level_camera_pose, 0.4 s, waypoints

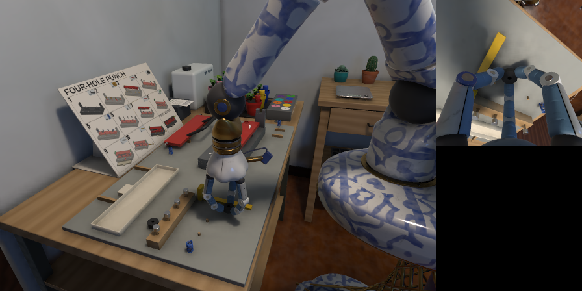R 13 410 500, 1 100 0, -31 0 -95, 19, tips 0 -18 146, 16 9 146, -15 8 145. Base. Camera 453, -1 45 89, 100 3 0
R503602375501600500469500405019t500500500i500500500m500500500 B500500500

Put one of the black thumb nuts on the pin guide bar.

R506587391501600500476500403004t500511495i484491491m515492492
